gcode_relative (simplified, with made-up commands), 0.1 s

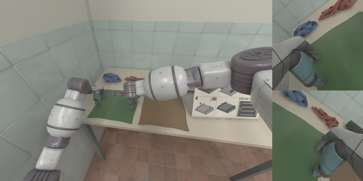R 732 83 21, 0 0 -100, 100 -7 0, 56, tips 21 20 153, 30 96 154, 6 96 154. L 748 329 21, 0 1 -100, -100 6 0, 55, tips 21 -20 153, 30 -96 155, 5 -96 154. Base. Head 6 40. Camera 209 8 589, 76 7 -64, 10 -100 0

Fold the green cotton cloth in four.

T1 G91 G1 X0.0 Y0.0 Z0.0 A0.0 B0.0 C0.0 S47.6
T1 M100 (thumb) -0.1 1.6 -0.1
T1 M100 (index) 0.0 -2.4 -0.8
T1 M100 (middle) 0.0 -2.2 -1.0
T2 G91 G1 X0.0 Y0.0 Z0.0 A0.0 B0.0 C0.0 S47.8
T2 M100 (thumb) 0.1 -1.1 0.0
T2 M100 (index) 0.8 2.6 0.1
T2 M100 (middle) 0.1 2.1 -0.1
